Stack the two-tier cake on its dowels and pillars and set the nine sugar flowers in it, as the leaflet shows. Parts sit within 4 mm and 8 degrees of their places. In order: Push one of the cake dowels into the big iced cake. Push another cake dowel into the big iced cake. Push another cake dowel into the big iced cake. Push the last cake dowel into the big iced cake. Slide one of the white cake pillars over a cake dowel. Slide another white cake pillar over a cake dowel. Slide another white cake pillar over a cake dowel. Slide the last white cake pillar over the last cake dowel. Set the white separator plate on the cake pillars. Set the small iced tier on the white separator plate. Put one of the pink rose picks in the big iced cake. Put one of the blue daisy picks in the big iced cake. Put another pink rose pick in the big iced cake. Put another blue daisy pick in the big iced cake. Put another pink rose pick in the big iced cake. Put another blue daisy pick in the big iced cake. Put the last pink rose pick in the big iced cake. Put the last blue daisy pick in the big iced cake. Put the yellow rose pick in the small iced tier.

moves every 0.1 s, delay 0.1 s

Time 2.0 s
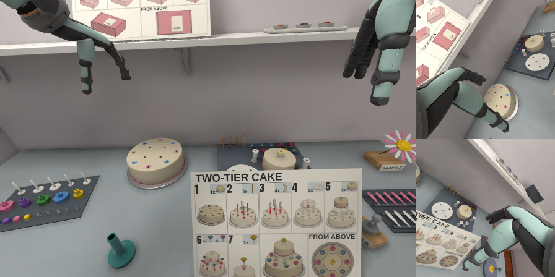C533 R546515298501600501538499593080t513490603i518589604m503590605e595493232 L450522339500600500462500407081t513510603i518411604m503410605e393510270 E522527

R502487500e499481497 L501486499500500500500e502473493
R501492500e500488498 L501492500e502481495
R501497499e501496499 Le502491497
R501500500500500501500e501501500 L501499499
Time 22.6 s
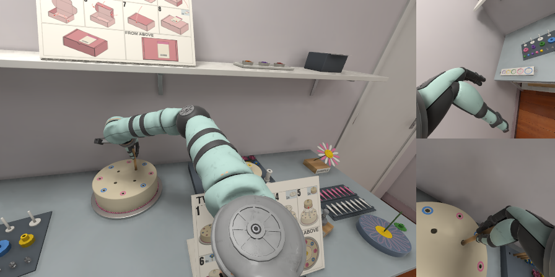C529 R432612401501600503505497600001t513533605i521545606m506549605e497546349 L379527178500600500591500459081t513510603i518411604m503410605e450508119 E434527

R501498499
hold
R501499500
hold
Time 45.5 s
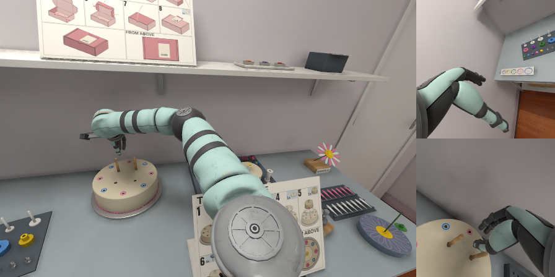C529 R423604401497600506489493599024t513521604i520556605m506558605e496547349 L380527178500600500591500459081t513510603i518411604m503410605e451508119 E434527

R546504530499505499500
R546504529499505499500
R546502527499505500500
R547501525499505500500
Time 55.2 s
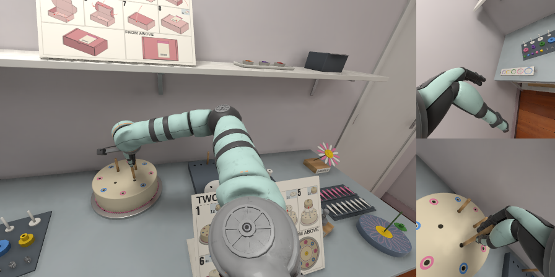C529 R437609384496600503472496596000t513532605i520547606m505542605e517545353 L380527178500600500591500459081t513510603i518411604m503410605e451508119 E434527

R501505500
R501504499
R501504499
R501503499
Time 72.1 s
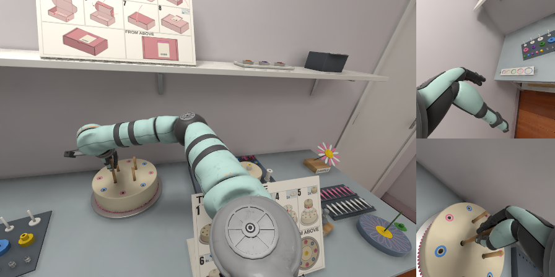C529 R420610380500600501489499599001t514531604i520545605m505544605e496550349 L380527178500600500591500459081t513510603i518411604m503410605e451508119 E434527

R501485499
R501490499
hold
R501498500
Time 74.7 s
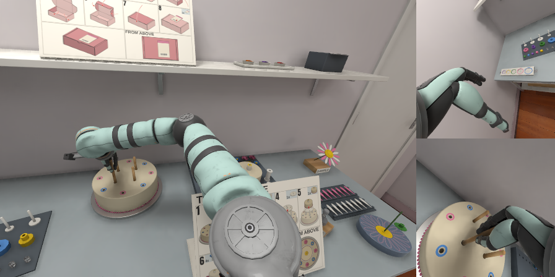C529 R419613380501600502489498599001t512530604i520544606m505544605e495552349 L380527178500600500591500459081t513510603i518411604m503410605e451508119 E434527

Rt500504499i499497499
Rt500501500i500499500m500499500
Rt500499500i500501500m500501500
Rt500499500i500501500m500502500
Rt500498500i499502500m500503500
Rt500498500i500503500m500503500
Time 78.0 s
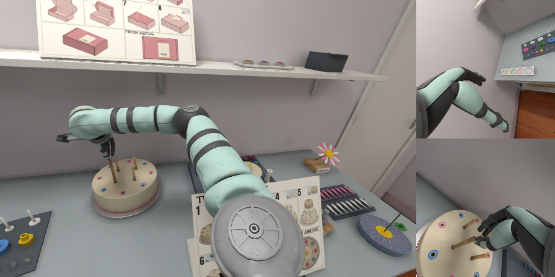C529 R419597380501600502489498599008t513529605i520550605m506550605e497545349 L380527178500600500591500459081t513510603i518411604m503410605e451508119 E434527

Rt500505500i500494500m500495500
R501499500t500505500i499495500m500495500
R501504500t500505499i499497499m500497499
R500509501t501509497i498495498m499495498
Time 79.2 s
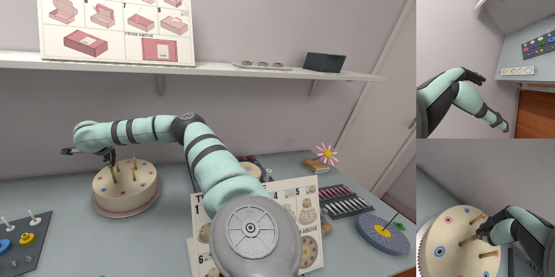C528 R418610381500600503489497599000t513539603i521543606m506544606e494553350 L379527179500600500591500459081t513510603i518411604m503410605e450508121 E434527

R501524502t500505499
R502524502
R501524504
hold
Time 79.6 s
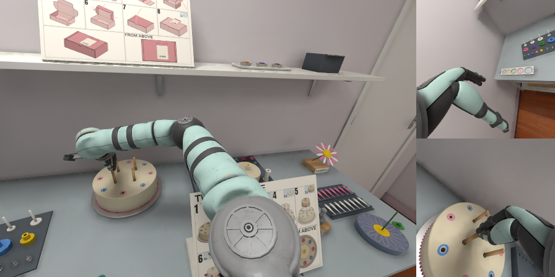C528 R418612381499600503489496599000t514543602i521545606m506544606e493554352 L379527179499600500591501459081t513510603i518411604m503410605e449508123 E434527

R497504506499500500500
hold
L498499505
hold
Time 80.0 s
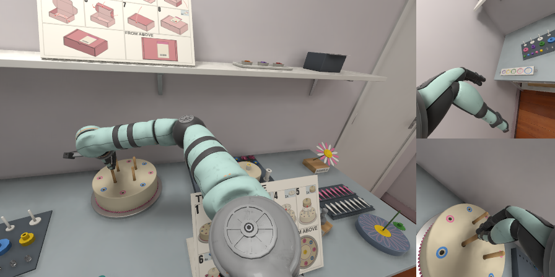C529 R418611381499600503489497599000t513539604i521543606m505541605e494553350 L380527179500600500591500459081t513510603i518411604m503410605e450507121 E434527

hold
hold
R501505501
R501504501t501504498i499495499
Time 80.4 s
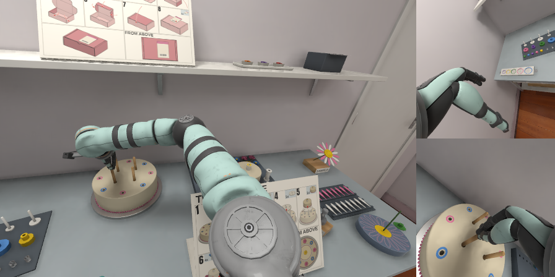C528 R418611381499600503489497599000t513539604i520543605m505541605e494553350 L379527179500600500591500459081t513510603i518411604m503410605e450508120 E434527

R501503501m499498499 L500498502
R501502501
R501501501t501503498
R502500500i499496499
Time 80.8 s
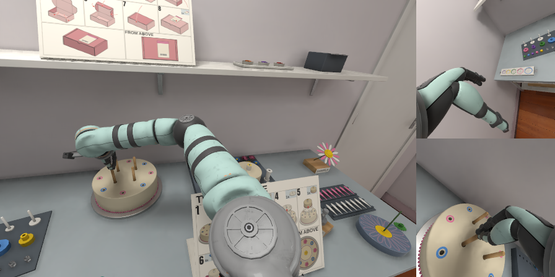C529 R418611380499600503489497599000t513539603i521542606m505542605e495553350 L379527178500600500591500459081t513510603i518411604m503410605e450508120 E434527

R502499500
R502498500m499498499
R503487500t501497500i500502500m500504500
R506476501500502500500t500484502i501514502m500517502
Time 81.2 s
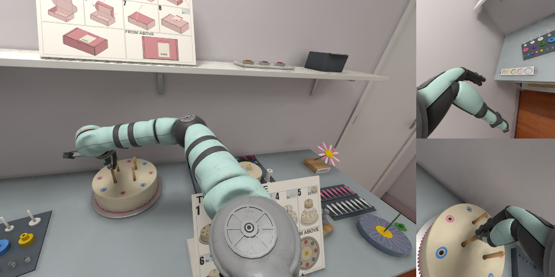C529 R419611380499600503489497599000t513538603i521541605m504541605e496552349 L380527178500600500591500459081t513510603i518411604m503410605e451508119 E434527

R521482506500506500500t500474501i500523501m501523501
R538495511500510500500t500476501i500524501m501522500
R548501514500513500500t500485500i500519499m501513499
R551503516500514499500i499509498
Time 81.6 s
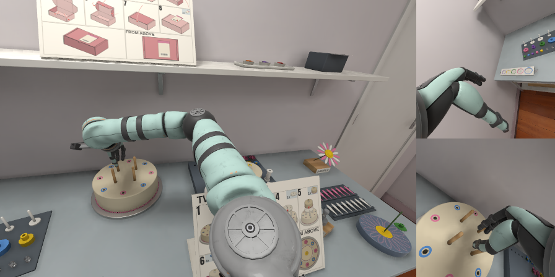C529 R428605383499600503498497600030t513517605i521559607m505562606e503548351 L380527178500600500591500459081t513510603i518411604m503410605e451508119 E434527

R551503516499514499500
R551503515499514500500
R551502515500514500500
R551503515500514499500
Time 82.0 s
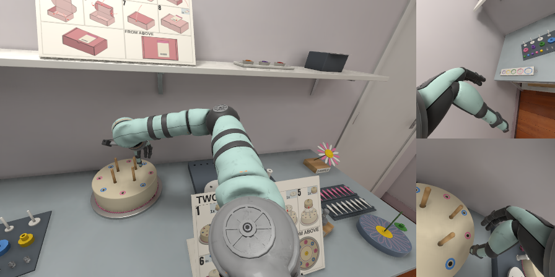C529 R450607389500600502519498598044t513511605i520568606m505568605e518545353 L380527178500600500591500459081t513510603i518411604m503410605e450508119 E434527

R551503516499515499500
R551502516499515500500
R551502515500514500500
R551502514500514499500
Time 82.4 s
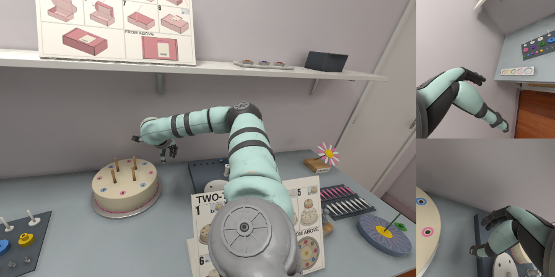C529 R473609397500600502541498591044t513511605i520568605m505568605e531542352 L380527178500600500591500459081t513510603i518411604m503410605e450508119 E434527

R552503512500514500500
R553503508500514500500
R553502503500514500500
R553502500500514500500
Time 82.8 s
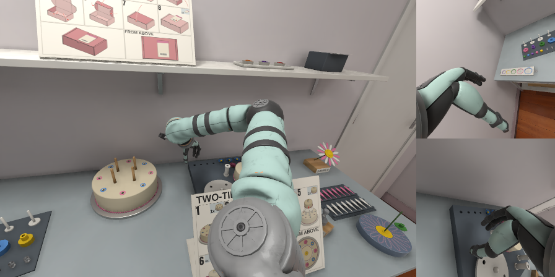C529 R496611402500600501559499581044t513511605i520568605m505568605e543538349 L380527178500600500591500459081t513510603i518411604m503410605e450508119 E434527

R553502495499514499500
R552502492499514499500
R552502490500514500500
R553502490500514500500e520490486
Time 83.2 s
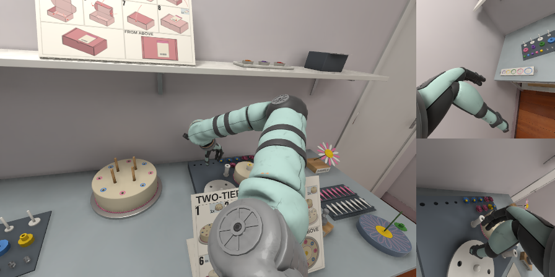C529 R519612400501600501575499566044t513511605i520568605m505568605e553533343 L379527178500600500591500459081t513510603i518411604m503410605e450508119 E434527

R552502489500514500500e519492486
R552503489500514500500e516492486
R553503489499514500500e513492487
R553502490499515500500e512492488
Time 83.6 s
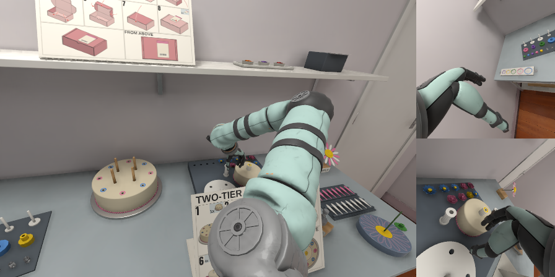C529 R542614396500600501588499548044t513511605i520568605m505568605e561528337 L379527178500600500591500459081t513510603i518411604m503410605e450508120 E434527

R552501490500514500500e510493489
R552502489500514500500e509494490
R549502490500513500500e507497492
R543502492500512499500e504498495
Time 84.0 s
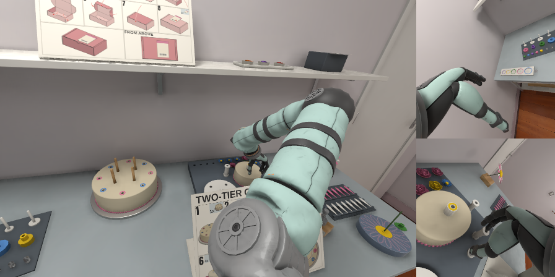C529 R565616391500600500596500528044t513511605i520568605m505568605e566525331 L379527178500600500591500459081t513510603i518411604m503410605e450508120 E434527

R531508494500509499500
R517512496500505500500
R507508498
R501502499
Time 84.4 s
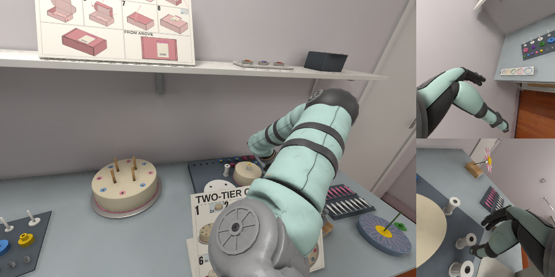C529 R579620389500600500599500514044t513511605i520568605m505568605e566526331 L379527178500600500591500459081t513510603i518411604m503410605e450508120 E434527

hold
hold
hold
hold
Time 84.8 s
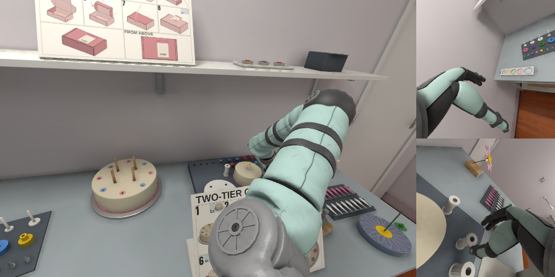C529 R580621389500600500599500514044t513511605i520568605m505568605e566526332 L379527178500600500591500459081t513510603i518411604m503410605e450508120 E434527

hold
R499499499
hold
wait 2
R501505500
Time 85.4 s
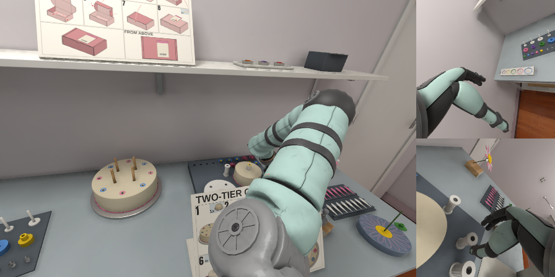C529 R579621389500600500599500514044t513511605i520568605m505568605e566526332 L379527178500600500591500459081t513510603i518411604m503410605e450508120 E434527

R501513500
R500518500
R500520499
R501516499
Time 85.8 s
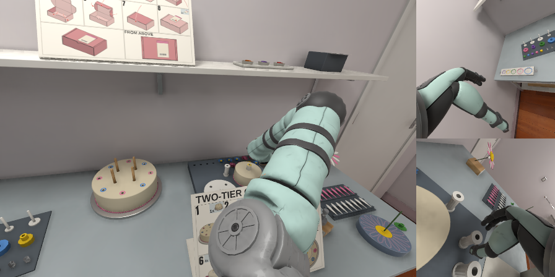C529 R579627389500600500599500514044t513511605i520568605m505568605e563528335 L379527178500600500591500459081t513510603i518411604m503410605e450508120 E434527

R500511499
R500505499
hold
hold
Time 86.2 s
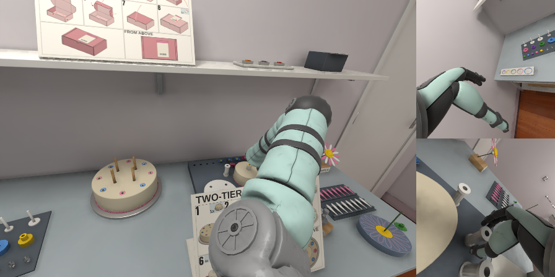C529 R580633389500600500599500514044t513511605i520568605m505568605e560531338 L379527178500600500591500459081t513510603i518411604m503410605e450507119 E434527

Rt500504500i500497500m500497500
Rt500506500i500495500m500495500
Ri500495500m500495500
Rt500505500i500494500m500495500
Rt500504500i500494500m500495500
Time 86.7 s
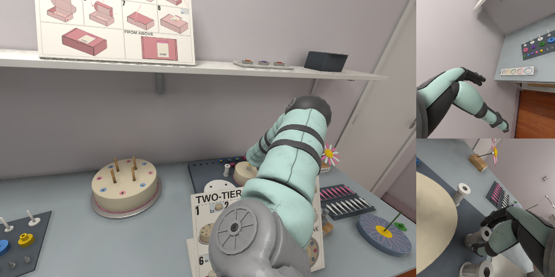C529 R580633389500600500599500514036t513515605i520564606m505564605e560531338 L379527178500600500591500459081t513510603i518411604m503410605e450508120 E434527

Rt500504500i500494500m500495500
Rt500505500i500494500m500495500
Rt500505500i500494500m500495500
Rt500505500i500494500m500495500
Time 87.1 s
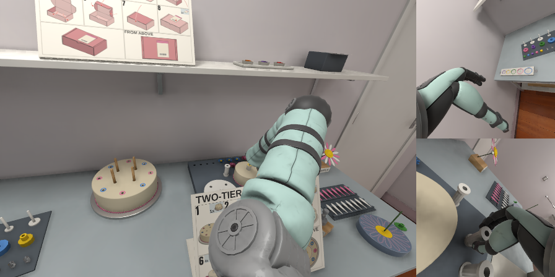C529 R580633389500600500599500514025t513520605i520557606m505558605e560531338 L379527178500600500591500459081t513510603i518411604m503410605e450508120 E434527

Rt500505500i500494500m500495500
Rt499505500i500494500m500495500
Rt499506500i500494500m500495500
Rt500503499i499498499m500499499
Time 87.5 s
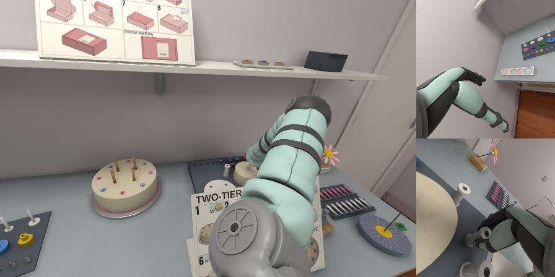C529 R580633389500600500599500514014t513524605i521550606m505552606e560531338 L379527178500600500591500459081t513510603i518411604m503410605e450508120 E434527

Rt501508497i499497498m500497498
Rt502512496i498496498m500496497
Rt502512496i499494498m500495498
R500496499
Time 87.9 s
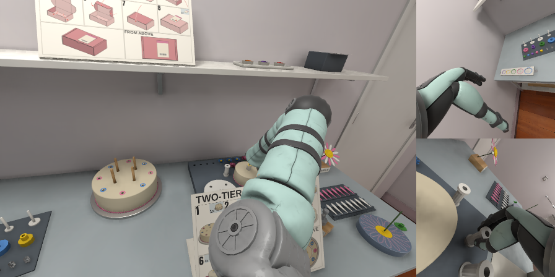C529 R580633389500600500599500514012t513526604i520550606m505552605e560531338 L379527178500600500591500459081t513510603i518411604m503410605e450508120 E434527

R500483499500499500500
R500469499500497500500t501510497m500494498
R498458499500495500500e520483476
R494452501500492500500e520483473
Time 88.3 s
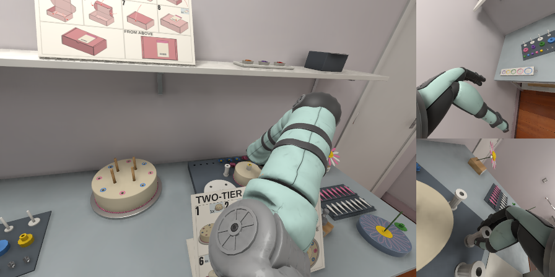C529 R579626389500600500599500516012t513526604i521550606m505552605e564528334 L379527178500600500591500459081t513510603i518411604m503410605e450507119 E434527

R481457507500491500500e511488483
R467467513500491500500e502496496
R457479518500490500500e494502507
R452487521500490500500e489507514
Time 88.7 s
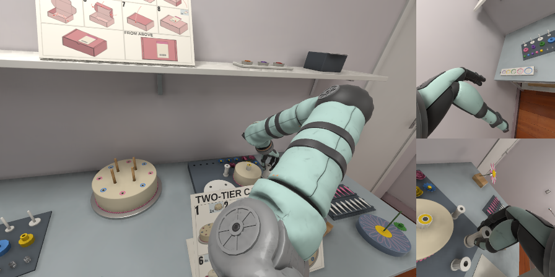C529 R569607394500600500595500531012t513526604i521549606m506552605e568523329 L379527179500600500591500459081t513510603i518411604m503410605e450508120 E434527

R450491521500491500500
R451492520500491500500
R452492519500490501500
R452492519500490501500
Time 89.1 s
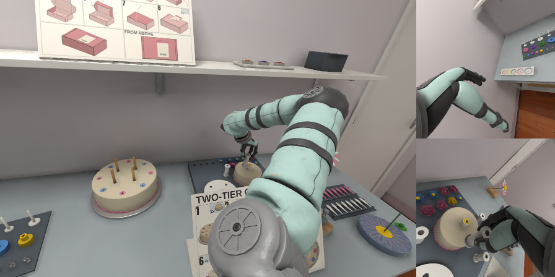C529 R550604402501600500591499543012t513526604i521549606m506552605e563526334 L379527178500600500591500459081t513510603i518411604m503410605e450508119 E434527

R452492519501491500500
R452493519501491500500
R452492517500490500500
R451492515500490501500
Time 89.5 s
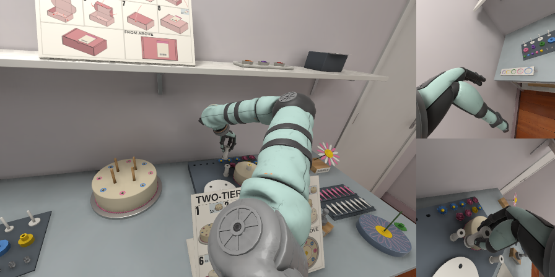C529 R528601411501600500583500555012t513526604i521549606m506552605e553532343 L379527178500600500591500459081t513510603i518411604m503410605e450508120 E434527

R450492511501490501500
R449491505501490500500
R448491499501491500500
R448492494501491501500e473507507
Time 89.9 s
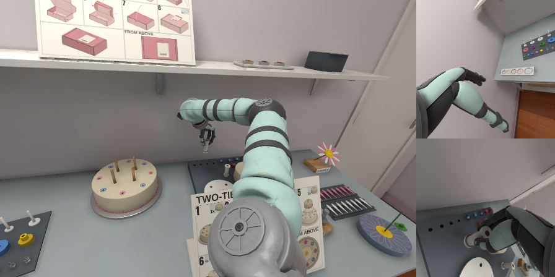C529 R505598416500600499574500567012t513526604i521549606m506552605e541539349 L379527178500600500591500459081t513510603i518411604m503410605e450508119 E434527

R449492491501491501500e472503505
R449491489500490500500
R450492488500490500500
R450492488500491500500
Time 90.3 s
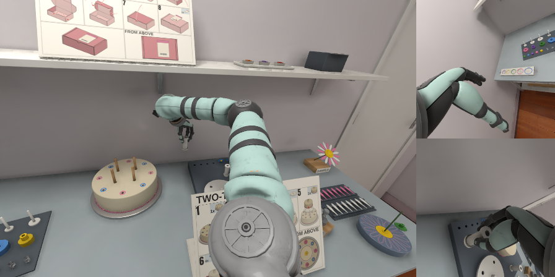C529 R482595414500600500564500577012t513526604i521549606m506552605e528541352 L380527178500600500591500459081t513510603i518411604m503410605e450508119 E434527

R450492488500491500500
R449492488501490501500
R449492488501490501500
R450492488500491501500
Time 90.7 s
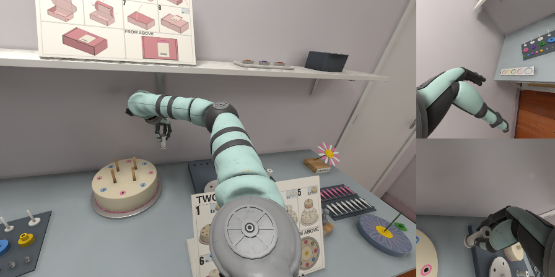C529 R459592409500600500552500586012t513526604i521549606m506552605e513544352 L380527178500600500591500459081t513510603i518411604m503410605e451508119 E434527

R453492489500491501500
R459495490501492500500
R474504493501495500500
R489512497
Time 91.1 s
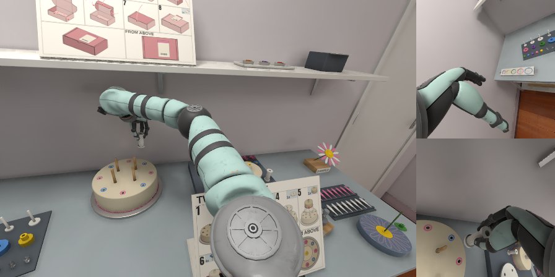C529 R437590404500600500539500592012t513526604i521549606m506552605e494547348 L380527178500600500591500459081t513510603i518411604m503410605e451508119 E434527

R498509499
hold
hold
hold
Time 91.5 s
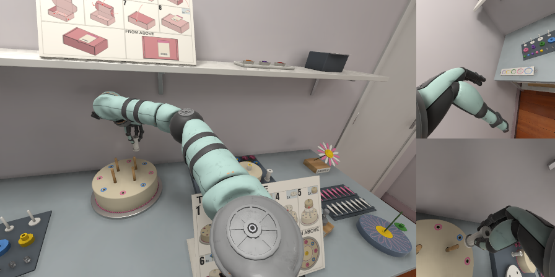C529 R435594404500600500538500592012t513526604i521549606m506552605e493548348 L380527178500600500591500459081t513510603i518411604m503410605e451508119 E434527

hold
hold
hold
R502498499
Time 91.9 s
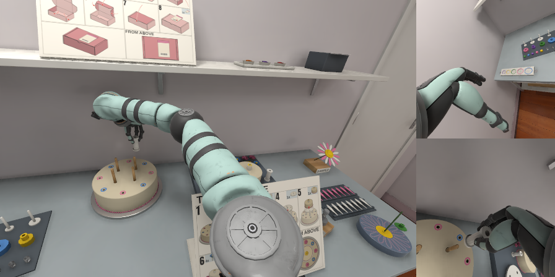C529 R435594404500600500538500592012t513526604i521549606m506552605e494548348 L380527178500600500591500459081t513510603i518411604m503410605e451508119 E434527

hold
hold
hold
R498500496502500499500
R494503492503499499500
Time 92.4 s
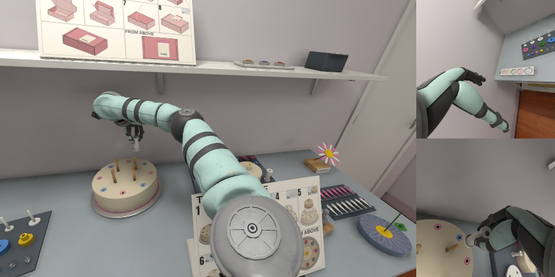C529 R435594404500600500538500592012t513526604i521549606m506552605e494548348 L380527178500600500591500459081t513510603i518411604m503410605e451508119 E434527

R493509493
R495514495501500500500t502510498i498494498m499494497
R499513497
R501510498
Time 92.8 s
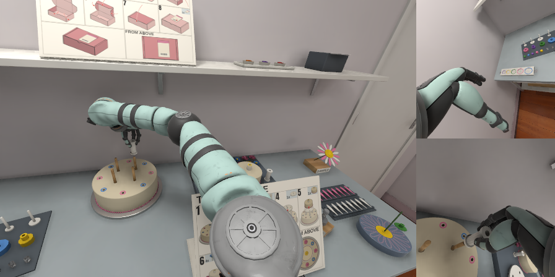C529 R432598402501600503538497593012t513526604i521549606m505552605e492550348 L380527178500600500591500459081t513510603i518411604m503410605e451508119 E434527

R501506499500500500500
R501504500
R501504499
R501504499
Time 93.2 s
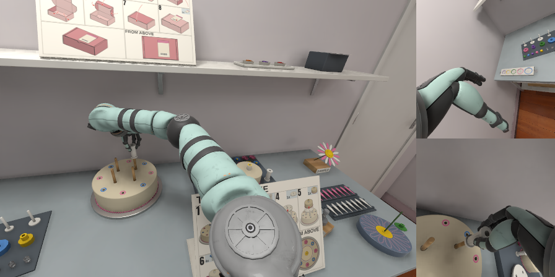C529 R432602401502600503538496592012t514526605i520549606m505551605e491552347 L380527178500600500591500459081t513510603i518411604m503410605e451508119 E434527

hold
R501499499
hold
Rt500511497
